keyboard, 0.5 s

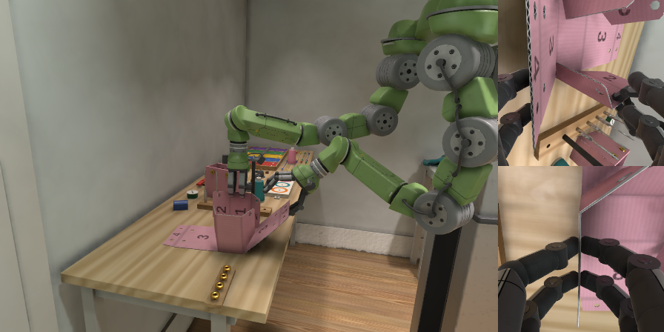R -31 362 1025, 0 100 -2, -12 -2 -99, 0, tips 18 -6 145, 18 5 146, -18 3 145, -18 -8 145. L 97 351 950, -74 67 12, -67 -74 2, 84, tips 18 50 147, 18 -50 147, -18 -51 147, -18 50 147. Base. Camera 487, 1 25 97, 100 -2 0

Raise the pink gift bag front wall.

R> w1 L> a28 r6 s62 k2 q17 l6 middle 0 1 0
